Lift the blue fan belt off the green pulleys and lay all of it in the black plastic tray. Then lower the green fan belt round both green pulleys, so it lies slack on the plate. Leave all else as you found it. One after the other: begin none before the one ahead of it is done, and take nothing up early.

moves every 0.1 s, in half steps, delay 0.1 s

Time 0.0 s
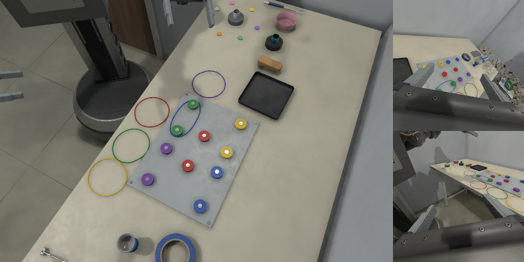C562 R353668384589529535542477412110e241657401 L492628399516538409408472472110e514620510

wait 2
L503504500
L504510499501500501500
L507516499503500503500e501508501
L510524499504500504500e501512501
L511528497506502506500e503520500
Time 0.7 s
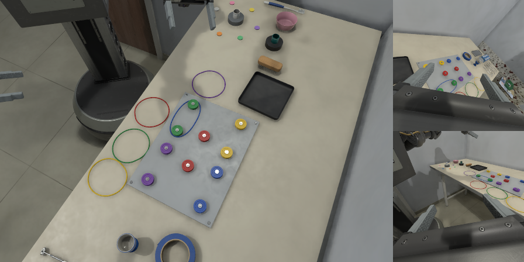C562 R353668383589529535542477412110e241657401 L494630399516540410409471471110e515622509

L511536494509504506500e504526493
L511542491509504506500e506532491
L508550489510506507500e506532491
L503554486510508507500e506534486
L497558483511508508500e506536480
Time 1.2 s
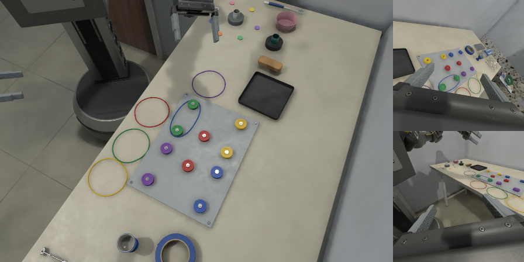C562 R353668384589529535542477412110e241657401 L496642396508548413409467473110e516631507

L491564480513510507500e503540475
Re499500499 L486566475514514506500e503536469
L476566470513518504500e503534463
L466564466513520504500e503532455
L462568465514522503500e501528448
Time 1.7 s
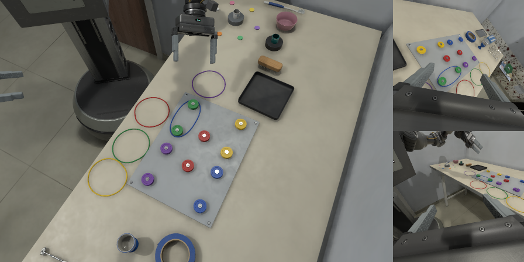C562 R353667384589529535542477412110e241657401 L492657390496557418408466481110e517639501

L459562465514524500500e500516446
L453558465514526497500e497512441
L450552465513526496500e496504439
L450548468513526493500e494496441
L455544469513526490500e493488442
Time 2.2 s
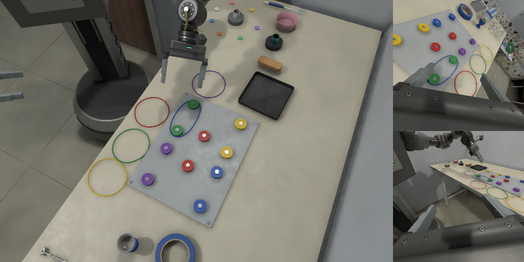C562 R353668383589529535542477412110e241657401 L479674380479568430405469499110e516643484

L457538472511526489500e491482441
L463534475511524486500e490478445
Re501502499 L470528479510522484500e487472448
Re500500500 L480524483510520484500e487468453
L489518486510520484500e489466460
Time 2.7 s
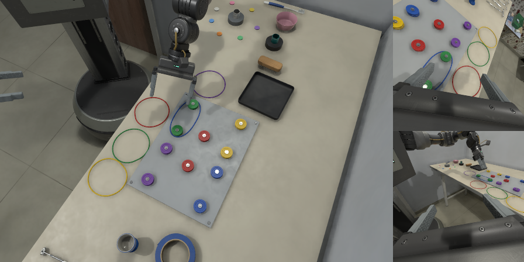C562 R353668383589529535542477412110e241657401 L471682374474576441403480516110e513638472

L496514490508518483500e484462465
L500512492507514482500e486460469
L507508493507512482500e486466472
L510500493507510484500e487464476
L511504497507508487500e490468484
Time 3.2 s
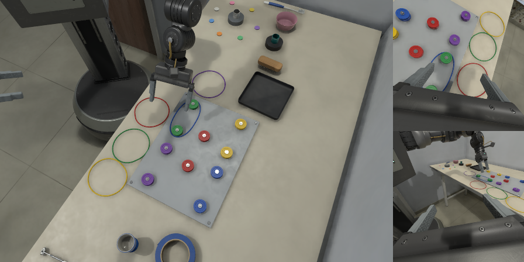C562 R353667383589529535542477412110e241657401 L471685371479584450404493529110e510629463

L511500497503506489500e491474489
L510498499503506492500e493482490
L508498500503504494500e496484496
L506500500501502496500
hold
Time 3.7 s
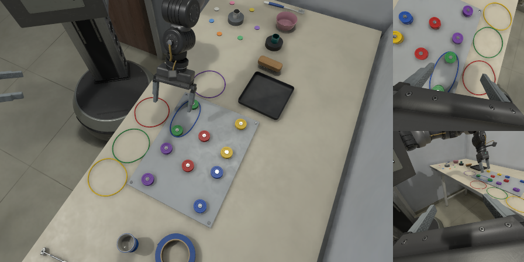C562 R353668383589529535542477412110e241657401 L473685371483587453406499533110e508623460

hold
L499506499500500500470
L497516497500500500460
L494530494500500500460
L493540493500498500460
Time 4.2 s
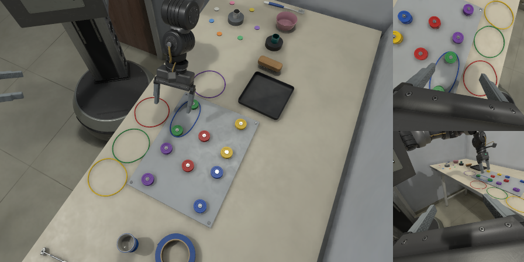C562 R353668384589529535542477412110e241657401 L473688370484587454406500533090e507624459

L491548492500498500460
L491548492500500500460
L493542493500500500461
L494530494
L497516497
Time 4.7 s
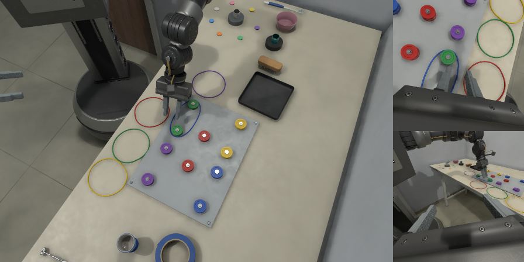C562 R353668383589529535542477412110e241657401 L471699368484587454405500533023e507629456

hold
hold
hold
L500502500
L500506500500502500500
L499510501
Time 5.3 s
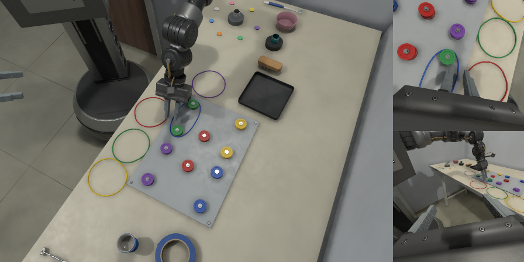C562 R353668383589529535542477412110e241657401 L471700368484587453405500533023e507629456

L499512501500502500500
L499512501
L500512500
L500512500
L500510500
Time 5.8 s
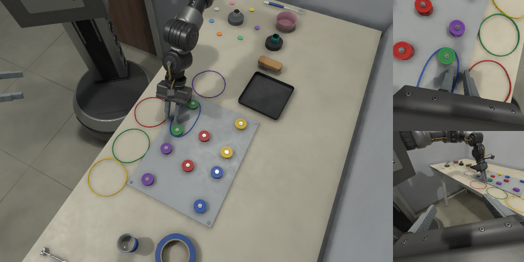C562 R353668383589529535542477412110e241657401 L471703368483587454406500534023e507631456

L500508500
L500506500
L499506501
L499508501
L500500500
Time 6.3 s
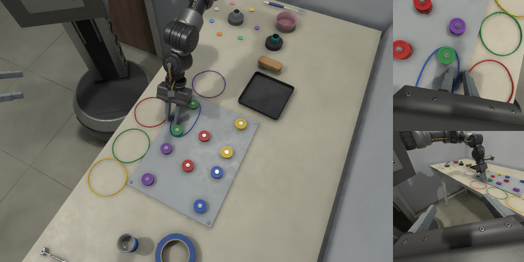C562 R353668384589529535542477412110e241657401 L471705368483587453406500534022e507632456

hold
hold
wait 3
L499500501500500500478
hold
hold
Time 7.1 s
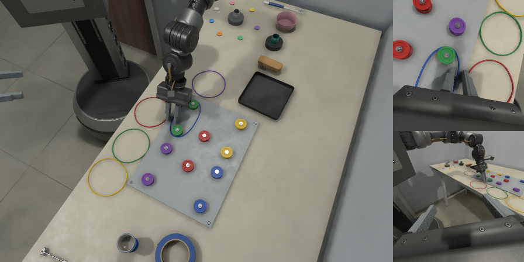C562 R353668383589529535542477412110e241657401 L471705368483587454406500534005e507632456

L500500500
hold
L497498494500494500500
L496496487499486499500
L490494479499476499500
L489490472500468500500
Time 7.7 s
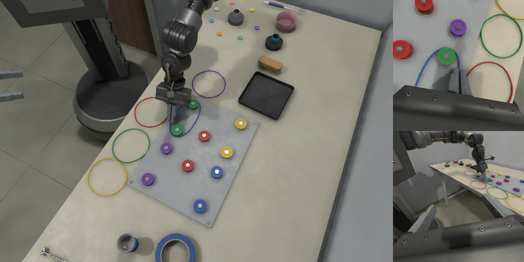C562 R353668384589529535542477412110e241657401 L470704367486587453404500529002e506631454

L486488466499464501500
L490488465497462500500
L494488466499462499500
L500486466499460499500
L506486466499460499500
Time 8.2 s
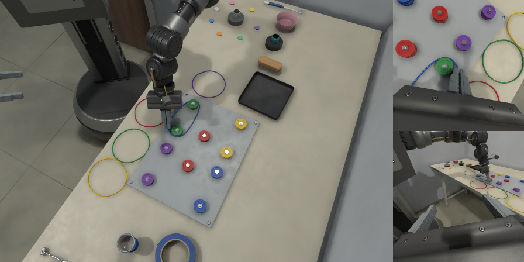C562 R353668383589529535542477412110e241657401 L468702359501586450400500498002e500630444

L513488467499462499500
L520486472499462499500
L527482479499462499500
L535472498500462500500
L544462521500466500500e497462506
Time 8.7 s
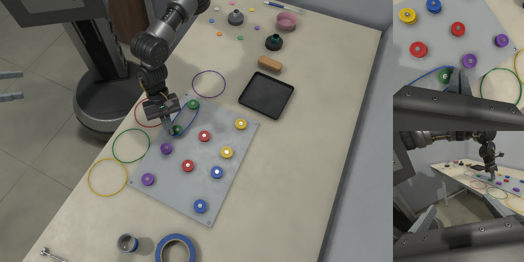C562 R353668383589529535542477412110e241657401 L472698351519586452407500464002e491627434

L548452542500472500500e509442525
L547446558500478500500e516436538
L546444568503482500500e521434552
L547444575503486500500e526438562
L551448579504488501500e529448571
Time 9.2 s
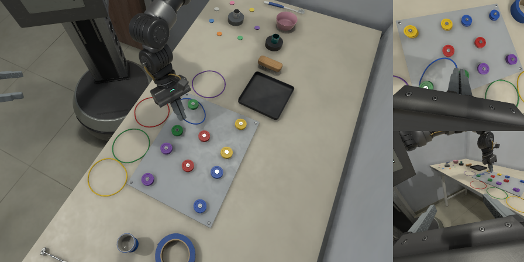C562 R353668383589529535542477412110e241657401 L483686362529586458418500443002e494614441

L553450580503490503500e533466575
L548456576e536490572
L544458566503498500500
L545460551
L548462537501502499500
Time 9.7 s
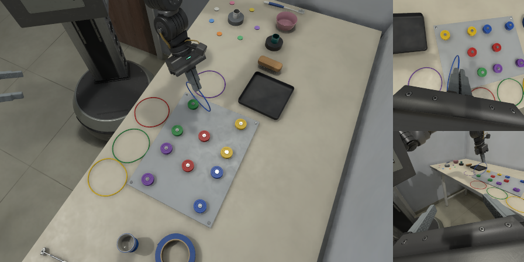C562 R353668384589529535542477412110e241657401 L496673382531587461422500437002e503607460

L555468524499506499500
L568472514499510499500
L583480507499512499500
L595488504499514499500
L606494504497514497500
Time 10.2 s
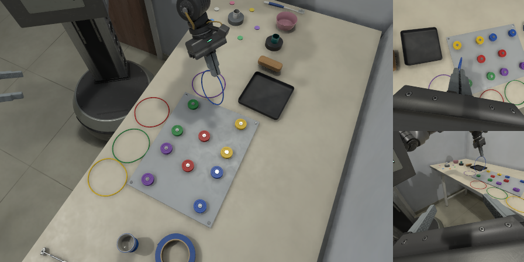C562 R353668384589529535542477412110e241657401 L512665387529587459418500442003e509610472

L609498504497514497500
L603502504497512497500e509514520
L592502504497510497500e504506510
L576500503497508497500e501504504
L558500501497508497500
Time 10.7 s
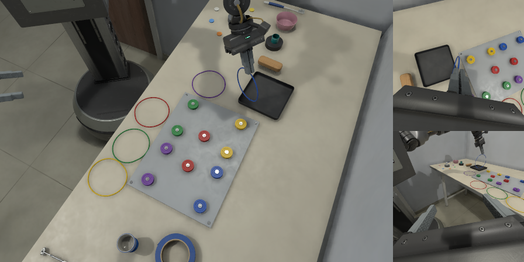C562 R353668384589529535542477412110e241657401 L539665388525586455412500452003e512614478

L535500501
L520500500
L508500500500500500500
hold
hold
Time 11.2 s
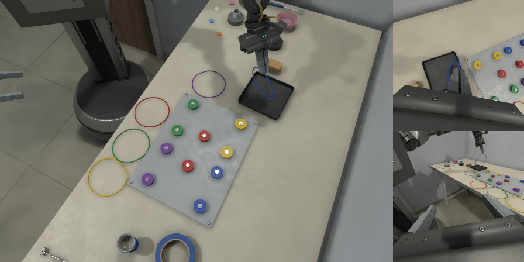C562 R353668384589529535542477412110e241657401 L548665388524585453410500455003e512615478

hold
hold
hold
hold
L499506501
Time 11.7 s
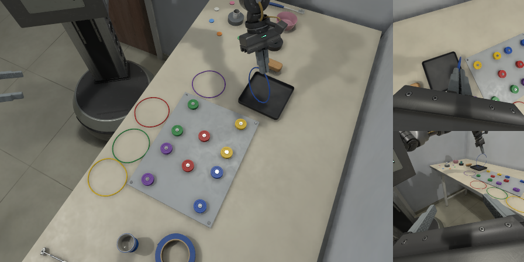C562 R353668383589529535542477412110e241657401 L548665388524585453410500455003e512615478

L501514501
L511526508
L523536514500502500500
L537546520
L548554525
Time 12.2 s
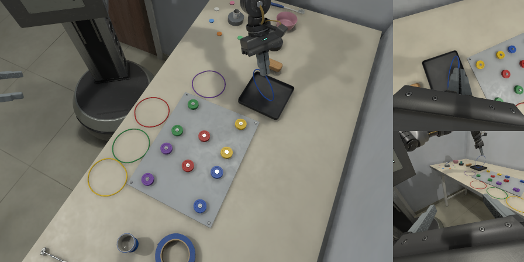C562 R353668383589529535542477412110e241657401 L551671390523585453410500456003e513619480

L560564531
L564568532497500500500
L561572532
L555578529
L541576521
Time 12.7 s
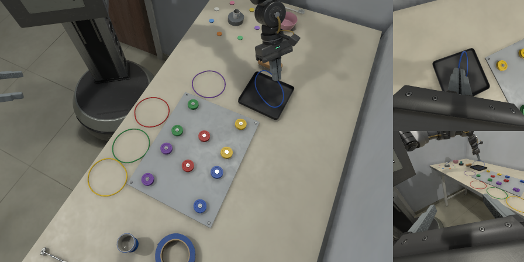C562 R353668384589529535542477412110e241657401 L565687397523585452410499456003e515626482

L530574515499500499500
L517556508
L509540506
L501518501
hold
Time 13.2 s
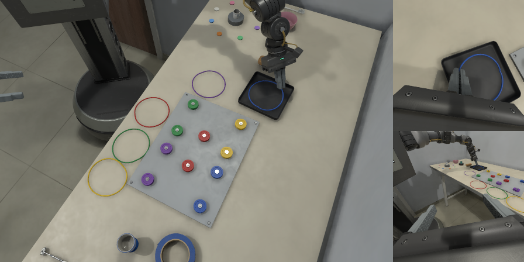C562 R353668384589529535542477412110e241657401 L572704401523584451410500457003e515633481

hold
hold
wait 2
L500500500500500500513
hold
hold
